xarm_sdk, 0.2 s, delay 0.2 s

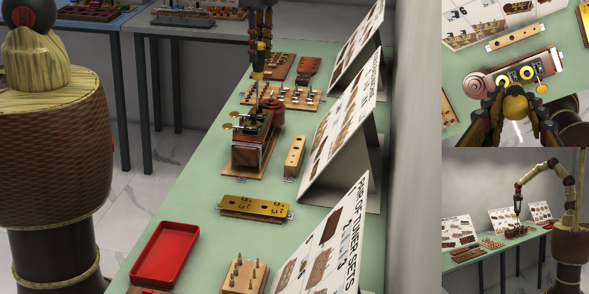R 586 -70 280, 1 -1 -100, -69 -73 0, 31. Camera 243 -1487 779, 15 87 -47, 98 -17 0
arm.set_servo_cartesian([586.3, -69.8, 279.6, 180.0, -1.0, -43.3])
arm.set_gripper_position(198)

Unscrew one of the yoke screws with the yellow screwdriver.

arm.set_servo_cartesian([585.2, -70.6, 277.1, 179.4, -0.8, 10.7])
arm.set_gripper_position(139)
